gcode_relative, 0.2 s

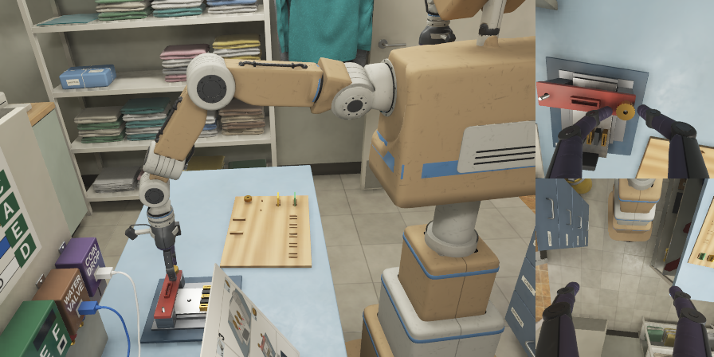R 343 -50 393, 0 0 -100, 0 100 0, 126, tips 0 -74 146, 0 74 147. L -6 718 78, 0 -1 -100, 100 9 0, 35, tips 0 26 146, 0 -26 147. Base. Camera -816 527 780, 86 -6 -50, -10 -99 -5

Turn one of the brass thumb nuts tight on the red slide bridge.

T2 G91 G1 X0.1 Y0.1 Z-0.5 A0.4 B0.1 C23.0 S35.7
